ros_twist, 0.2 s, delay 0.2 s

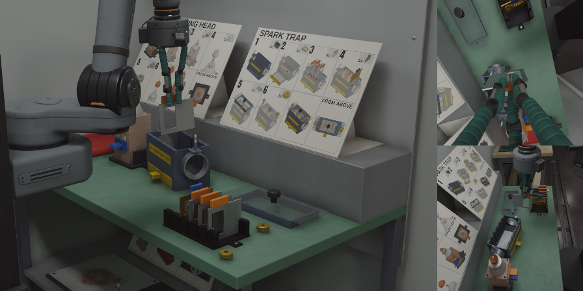R 455 38 261, 5 -2 -100, -93 -36 -3, 14. Camera -563 -1228 625, 65 70 -29, 73 -68 1

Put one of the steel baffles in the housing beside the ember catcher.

twist: {linear: {x: 0.141, y: 0.241, z: -0.023}, angular: {x: -0.01, y: -0.08, z: -0.18}}
gripper: {position: 0.000}
